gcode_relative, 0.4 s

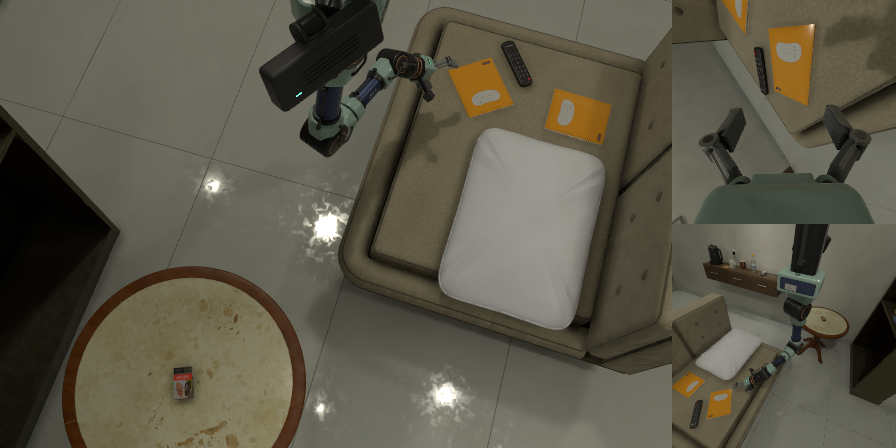R -316 232 513, -42 62 -66, 37 -55 -75, 96. Base. Camera 809 218 2245, -32 -9 -94, -28 96 0

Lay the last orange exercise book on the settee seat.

M2
